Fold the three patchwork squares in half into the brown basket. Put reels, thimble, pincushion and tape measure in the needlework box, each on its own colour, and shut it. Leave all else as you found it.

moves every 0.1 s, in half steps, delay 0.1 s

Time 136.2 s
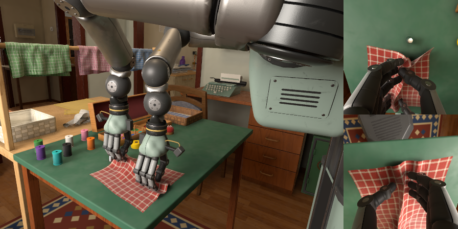C516 R488591402498600497444497417023t500482643i523523646m500522646r477525646e503485467 L458585423500600501557499582000t500505643i523497644m500489647r477497644e458475359

R503512501t500523489i500487496m500487496r500484496
Rt500516492i500489497m500490497r500484496
Rt500507498i500495499m500493499r500488498
Rt500502501i500499501m500494499r500495500
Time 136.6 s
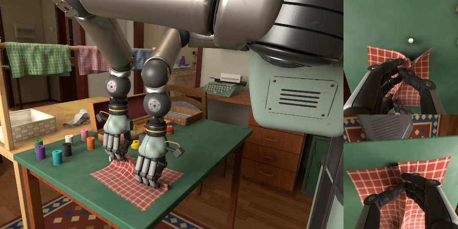C516 R488592402497600497445496417000t500499637i523509642m500514644r477513643e503486466 L458585423500600501557499582000t500505643i523497644m500489647r477497644e458475359

Rt500498503i500503502m500495500r500501502
Rt500495504i500503502m500496500r500503502
Rt500494505i500503502m500497501r500503502
Rt500494504i500503502m500498501r500503502
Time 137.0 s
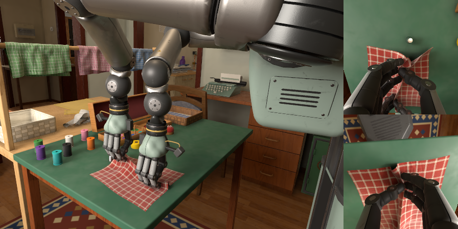C516 R488592402497600497444496417000t500498639i523510644m500515645r477510644e503486467 L458585423500600501557499582000t500505643i523497644m500489647r477497644e458475359

Rt500495503
Rt500496502
Rt500496502m500499501r500503501
Rt500494502i500503501r500504501
Rt500492502i500504501m500501501
Rt500490503r500504502
Rt500490503i500504502r500504502
Rt500489503i500504502m500502502r500504502
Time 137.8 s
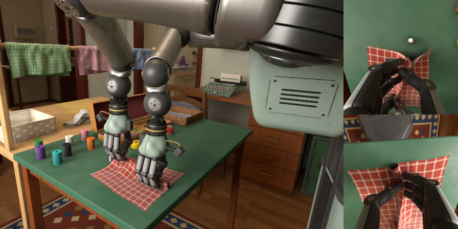C516 R488592402497600497444496417004t500492642i523512645m500514645r477512645e503485467 L458585423500600501557499582000t500505643i523497644m500489647r477497644e458475359

Rt500493503i500502502r500503502
Rt500495502i500502501m500502501r500503501
R504510502t500500501i500500501m500499500r500501500
Rt500504499i500498499m500498499r500498499
Rt500507498i500496499m500496499r500497499
hold
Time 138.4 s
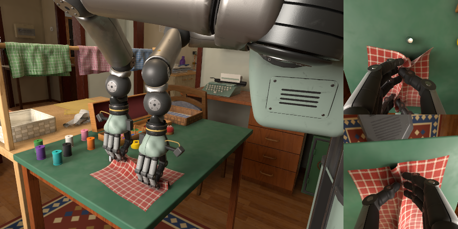C516 R488592402498600497444496417006t500490643i523513646m500514646r477512645e503485467 L458585423500600501557499582000t500505643i523497644m500489647r477497644e458475359

R505508501r500498500
R506506503t500503499i500496499m500497499r500498500
Rr500498500
Rt500503499m500496499
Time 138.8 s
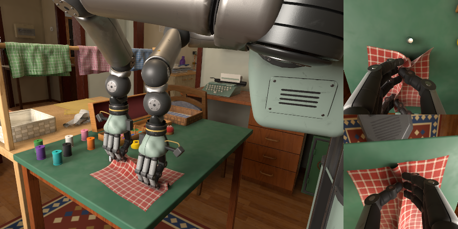C516 R488592402498600497444496417000t500495641i523511645m500512645r477510645e503485467 L458585423500600501557499582000t500505643i523497644m500489647r477497644e458475359

Rr500497499
Ri500499500
hold
Ri500499500
Rr500498500
R504502502
R505498501502502499500 L503500501
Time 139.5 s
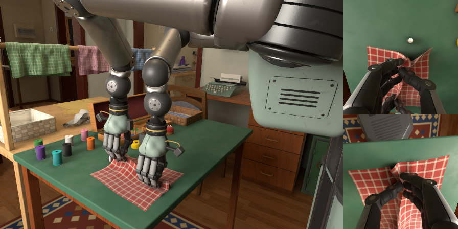C516 R488592402498600497444496417000t500495642i523507645m500513645r477509645e503485467 L458585423500600501557499582000t500505643i523497644m500489647r477497644e458475359

R504490500503502498500t500503499i500499500m500495499 L503498501
R504482500503502498500 L502496499
R502476499r500499500 L503494498
R502474499502500499500t500504499r500499500 L503490498
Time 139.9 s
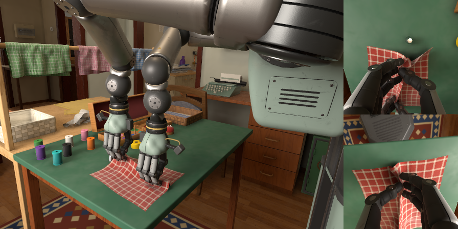C516 R488589402499600499443498418000t500495642i523507645m500512646r477507645e503484466 L458585424500600501557499582000t500505643i523497644m500489647r477497644e458474359

R504474500502500496500 L502488499
R503472498i500499500m500495499r500499500 L500488500
R502470499t500504498r500498500 L502486499
R501468502t500505498m500494499 L502482499
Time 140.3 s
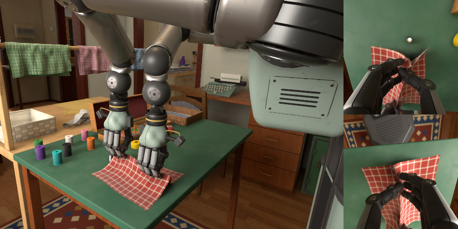C516 R489583402500600500443500418000t500495642i523506645m500512646r477507645e503480466 L458582423500600501557499582000t500505643i523497644m500489647r477497644e458473359

R503464501i500499500m500494498 L502474499
R503462501500498500500e507466505 L502466499500498500500
R503460501i500499500m500493498e509462504 L502458499
R504456502500496500500i500499500 L502454496500496500500
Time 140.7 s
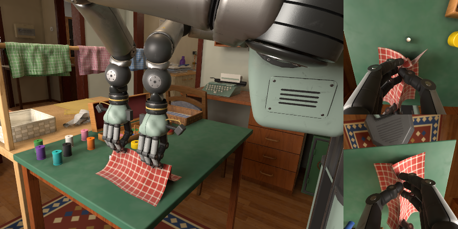C516 R489574402500600500444500417000t500495643i523505645m500512647r477505645e505472467 L458575423500600501556499583000t500505643i523497644m500489647r477497644e458468357

R504454502500494500500r500499500e514452504 L501450497500494500500
R504454502500494500500t500506498i500499500e515440498 L500450496500494500500
R505454504500492500500e518444503 L499448494500492500500
R504452507500488500500 L498450492500488500500
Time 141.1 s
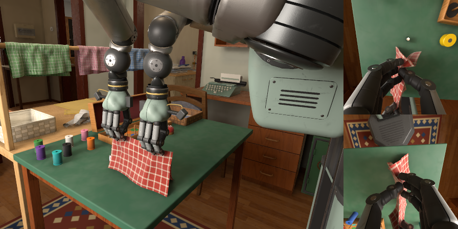C516 R489565403500600500447500416000t500495643i523504645m500512647r477505645e507464467 L458565423500600501553499584000t500505643i523497644m500489647r477497644e459463354

R502450511500482500500t500506497i500499500m500492497r500498499 L493450488497482499500
R503452512500476500500 L488450486497476499500
R502462515500474500500 L488462486500474500500
R500474516500476500500t500506497 L491474489500476500500
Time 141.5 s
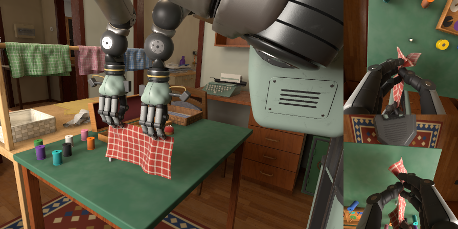C516 R489554405500600500458500409000t500496643i523504645m500512647r477504645e512456470 L456554420500600500542500591000t500505643i523497644m500489647r477497644e460457350

R498484517500476500500 L490484490500478500500
R498488520500478500500 L489490493500478500500
R494492522500478500500 L488492495500478500500e506486499
R492494523500478500500 L486492496500478500500e511476503
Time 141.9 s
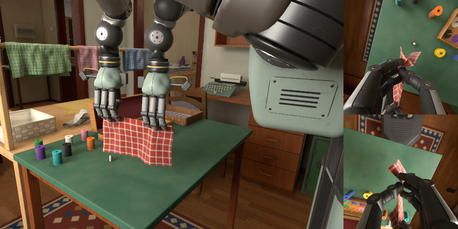C516 R489549409500600500475500403000t500496643i523503645m500512647r477503644e515452473 L453550418500600501525499597000t500505643i523497644m500489647r477497644e459456347

R489494525500478500500 L485492497498478501500e509484504
R488496528501478502500 L486496499500478500500e502496503
R485496530501478502500 L484498500500476500500
R483496531500478500500 L482496501500476500500
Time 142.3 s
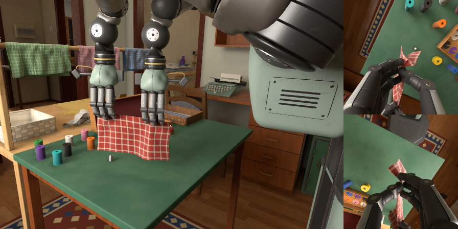C516 R486548414500600500492500400000t500496643i523503645m500512647r477503644e518451476 L450548418500600500509500600000t500505643i523497644m500489647r477497644e461453347

R481500532500478500500 L481498504500478500500
R480500533500478500500e514490508 L482498506500480500500
R484500528500482500500 L486500504500482500500
R489500520501486502500 L490500503501486502500
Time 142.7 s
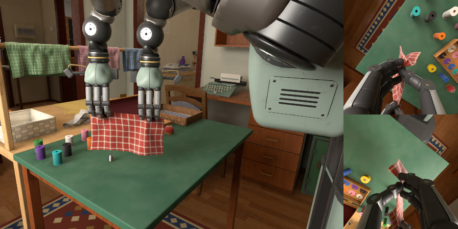C516 R482547421500600500508500400000t500496643i523503645m500512647r477503644e520450479 L445547419500600500492500600000t500505643i523497644m500489647r477497644e460454348

R494500510
hold
R503502501 L502502499
hold
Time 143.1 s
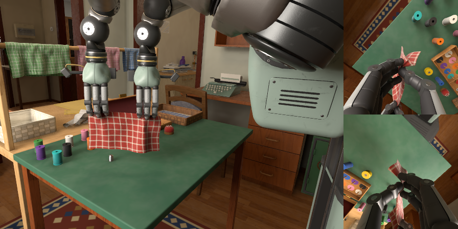C516 R480547424500600500515500401000t500496643i523503645m500512647r477503644e521449479 L444547419500600501486499599000t500505643i523497644m500489647r477497644e460454349

hold
L502500499
hold
hold
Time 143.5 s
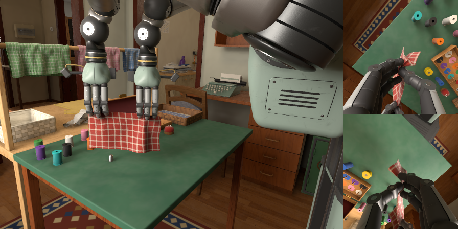C516 R480547424500600500515500401000t500496643i523503645m500512647r477503644e521449480 L443547419500600501486499599000t500505643i523497644m500489647r477497644e460455349

hold
hold
hold
hold
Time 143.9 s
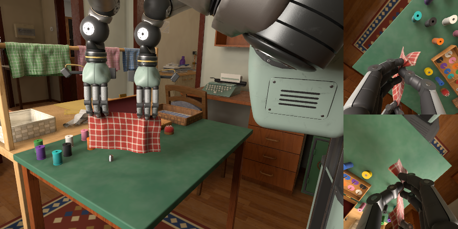C516 R480547424500600500515500401000t500496643i523503645m500512647r477503644e521449480 L443547419500600501486499599000t500505643i523497644m500489647r477497644e460454349

hold
hold
hold
hold
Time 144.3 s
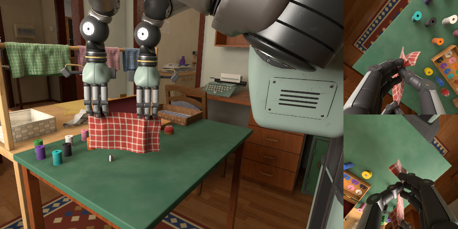C516 R480547424500600500515500401000t500496643i523503645m500512647r477503644e521449480 L443547419500600501486499599000t500505643i523497644m500489647r477497644e460454349

hold
B502498497
B505493488
R501502502 B511487477
B516480466
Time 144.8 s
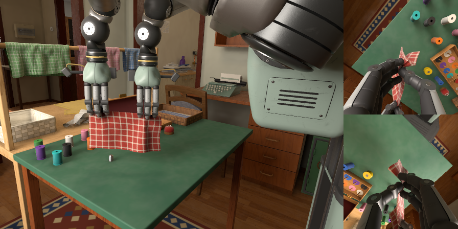C516 R480547426500600500513501401000t500496643i523503645m500512647r477503644e523449482 L444547422500600501487499599000t500505643i523497644m500489647r477497644e460454352

B521473455
B524467445
B527464438
B530459431
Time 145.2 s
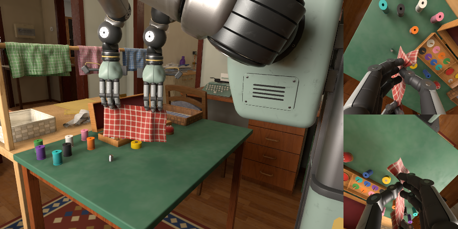C516 R484547452500600500500500400000t500496643i523503645m500512647r477503644e534449501 L448547453500600501500499600000t500505643i523497644m500489647r477497644e455455381

B532457427
B533454424
B534453422
B534453421
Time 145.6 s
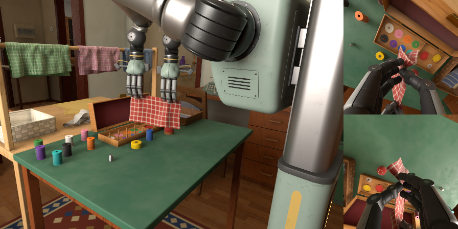C516 R500547493500600500478500402000t500496643i523503645m500512647r477503644e559449530 L464547501500600501522499598000t500505643i523497644m500489647r477497644e455454429

B532456425
R503500494500500500500 B531457427
B529461434
R500500496 B526465441
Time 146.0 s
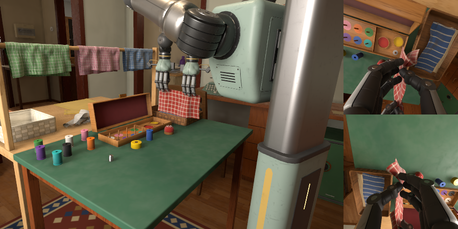C516 R526547531500600500457500410000t500496643i523503645m500512647r477503644e591449554 L493547548500600501543499590000t500505643i523497644m500489647r477497644e467454479

B522471451
B518477460
B514483470
B508490482
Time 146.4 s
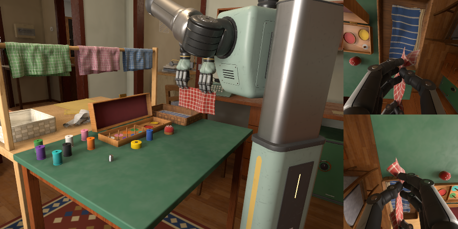C516 R548547554500600499443499418000t500496643i523503645m500512647r477503644e616449565 L518547575500600500557500582000t500505643i523497644m500489647r477497644e482454511

hold
hold
hold
hold
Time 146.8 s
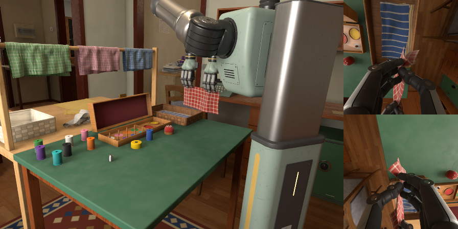C516 R553547557500600500441500420000t500496643i523503645m500512647r477503644e621449567 L523547579500600501559499580000t500505643i523497644m500489647r477497644e485454517

hold
hold
hold
hold
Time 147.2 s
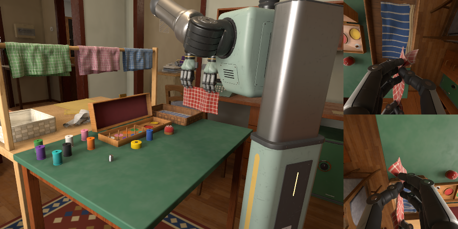C516 R553547557500600500441500420000t500496643i523503645m500512647r477503644e621449567 L523547579500600501560499580000t500505643i523497644m500489647r477497644e485454517

hold
hold
hold
hold
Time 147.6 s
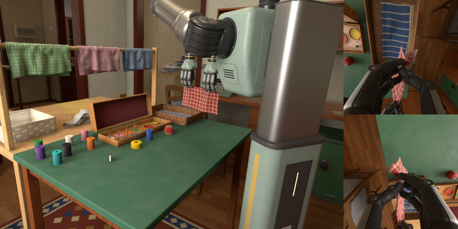C516 R552547557500600500441500419000t500496643i523503645m500512647r477503644e621449567 L523547579500600501559499580000t500505643i523497644m500489647r477497644e485454517

hold
hold
hold
hold
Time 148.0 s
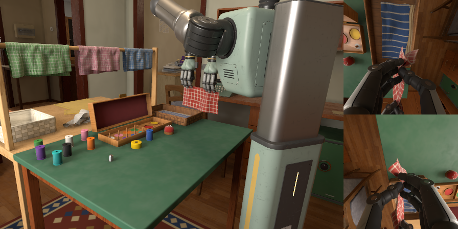C516 R552547557500600500441500419000t500496643i523503645m500512647r477503644e621449567 L523547579500600501559499580000t500505643i523497644m500489647r477497644e485454517

hold
hold
R495502515503500498500 L495502515503500498500
R488502535507500496500 L488502532507500496500
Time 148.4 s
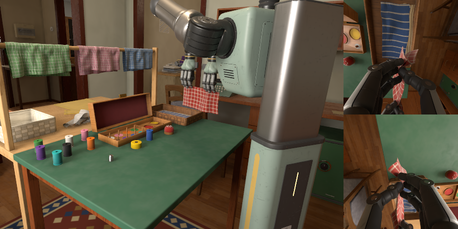C516 R552547557500600500441500419000t500496643i523503645m500512647r477503644e621449567 L523547579500600501559499580000t500505643i523497644m500489647r477497644e485454517

R480502553509498492500 L478502550509498492500
R475504565511498491500 L474502563511498491500
R473506569514498492500 L472504567513498490500
R474506566514498492500 L474504563516498491500
